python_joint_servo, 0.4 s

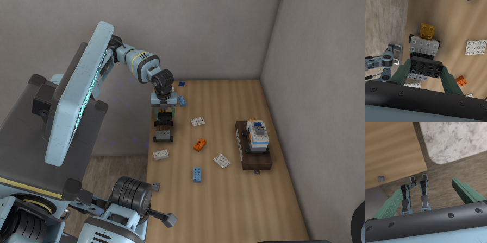R joints 150 52 -91 125 -62 98 -106, 377 -211 295, 0 0 -100, 0 -100 0, 110. L joints 125 87 -98 129 -91 88 -42, 368 397 115, 0 0 -100, 100 9 0, 62. Torso joints 363. Base. Camera 502 -498 1066, -4 67 -74, 100 6 0
right.servo_j([2.623, 0.906, -1.594, 2.175, -1.079, 1.703, -1.843])
right.gripper.move(0.110)
left.servo_j([2.190, 1.512, -1.703, 2.255, -1.595, 1.535, -0.742])
left.gripper.move(0.062)
torso.move(0.363)
base.move(0.000, 0.000, 0.000)

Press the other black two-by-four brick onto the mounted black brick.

left.servo_j([2.170, 1.543, -1.709, 2.291, -1.609, 1.523, -0.723])
left.gripper.move(0.053)
